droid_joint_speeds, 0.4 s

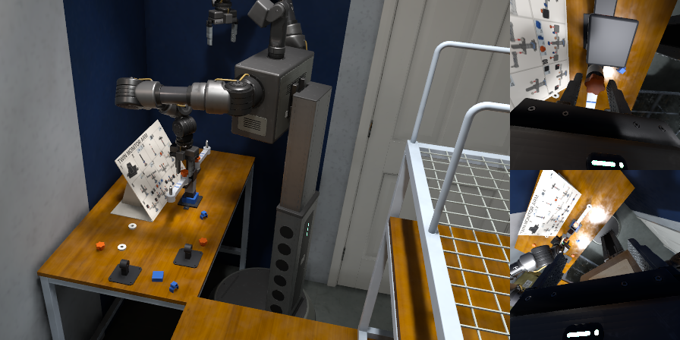R joints 159 15 -105 112 -61 63 -141, 330 -81 1481, 0 0 -100, -40 -92 0, 110. L joints 88 23 -124 134 -65 -24 -68, 329 195 991, 0 0 -100, -99 -11 0, 44. Torso joints 915. Base. Camera -619 1626 2013, 35 -79 -50, -89 -44 7

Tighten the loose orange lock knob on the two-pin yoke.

[0.00, 0.00, 0.00, 0.00, 0.00, 0.00, 0.00, 0.00, 0.03, -0.02, -0.04, 0.00, 0.04, 0.01, 1.94, 0.60, -0.001, 0.000, 0.000, 0.000]
